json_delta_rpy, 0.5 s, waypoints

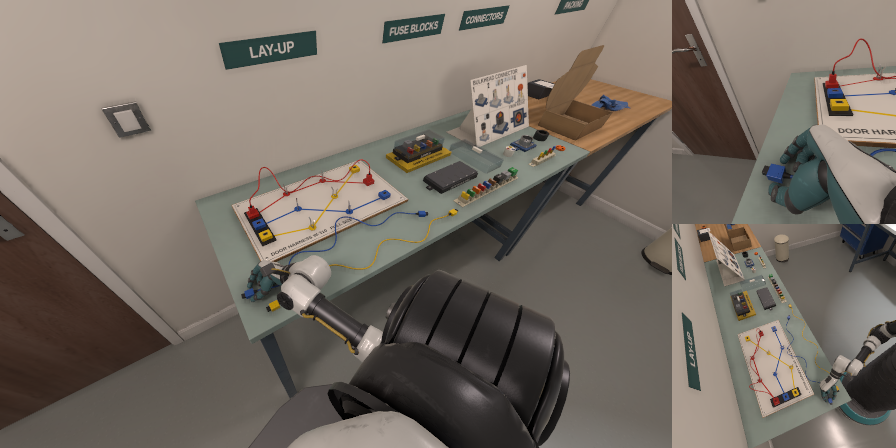R 464 -236 14, 31 61 -73, 89 -46 0, 17, tips 16 25 124, 16 70 125, 6 43 74, -10 40 66, -21 39 60. Base. Head -52 45. Camera 41 -68 680, 43 -55 -72, -79 -62 0

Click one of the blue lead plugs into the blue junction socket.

{"arm": {"position": {"x": -0.3, "y": 0.1, "z": -1.1}, "rotation": {"roll": -0.1, "pitch": 0.0, "yaw": 0.0}, "grip": 0.09, "thumb": {"thumb_x": -0.6, "thumb_y": 6.3, "thumb_z": 0.1}, "index": {"index_x": 0.0, "index_y": -5.3, "index_z": 0.1}, "middle": {"middle_x": -0.8, "middle_y": 0.3, "middle_z": -0.1}, "ring": {"ring_x": 0.0, "ring_y": 1.0, "ring_z": 0.0}, "little": {"little_x": 0.3, "little_y": 0.0, "little_z": 0.0}}, "base": {"forward": -0.1, "left": 0.0, "turn_left": 0.0}, "head": {"pan": 0.2, "tilt": 0.0}}
